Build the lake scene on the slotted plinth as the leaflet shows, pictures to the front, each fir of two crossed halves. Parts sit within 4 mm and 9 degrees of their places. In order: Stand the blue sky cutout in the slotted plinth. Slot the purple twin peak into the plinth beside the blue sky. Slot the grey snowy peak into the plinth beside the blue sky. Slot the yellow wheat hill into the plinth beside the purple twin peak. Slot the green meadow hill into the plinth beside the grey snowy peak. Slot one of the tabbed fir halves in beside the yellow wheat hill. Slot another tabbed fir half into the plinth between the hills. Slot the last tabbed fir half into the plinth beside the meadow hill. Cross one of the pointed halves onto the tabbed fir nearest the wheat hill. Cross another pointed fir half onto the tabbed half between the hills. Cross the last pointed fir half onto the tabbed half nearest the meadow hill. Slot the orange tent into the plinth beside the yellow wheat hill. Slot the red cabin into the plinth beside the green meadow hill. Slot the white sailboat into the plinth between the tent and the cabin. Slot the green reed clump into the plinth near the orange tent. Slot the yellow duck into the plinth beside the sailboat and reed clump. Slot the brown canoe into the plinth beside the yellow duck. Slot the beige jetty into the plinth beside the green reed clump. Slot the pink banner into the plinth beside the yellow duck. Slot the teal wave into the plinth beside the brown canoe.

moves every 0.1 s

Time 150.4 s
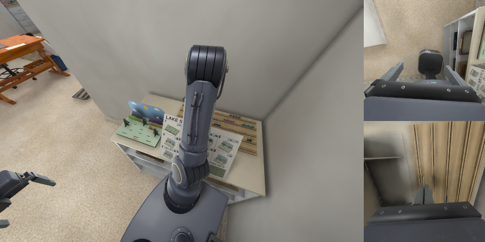C552 R522655376500600500534500594002e515538324 L386611259500600500553500585110e429533197 E442552

R449488508
R449488508
R449488508
R450489507
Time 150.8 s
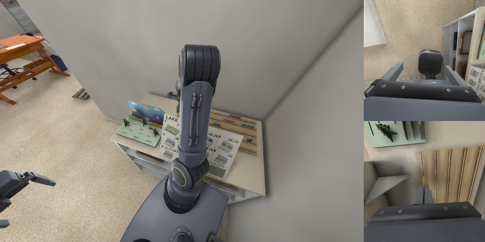C552 R500650380501600500534500594002e511538323 L386611259500600500553500585110e429533197 E442552

R449489508
R449490508
R449491508
R448492507e479506508
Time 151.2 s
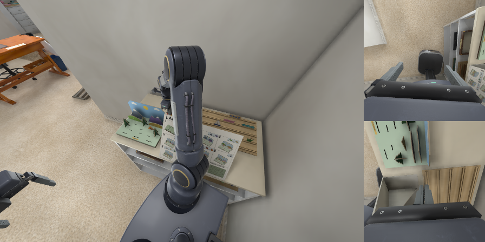C552 R478646383500600500534500594002e502539326 L386611259500600500553500585110e429533197 E442552

R448493507
R448495507
R448497507
R448500506
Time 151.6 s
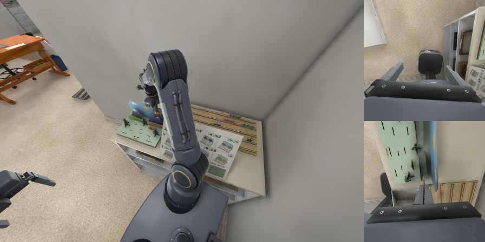C552 R456645387500600500534500594002e491543329 L386611259500600500553500585110e429533197 E442552

R447502505
R448506505501500501500
R450510504
R450515503
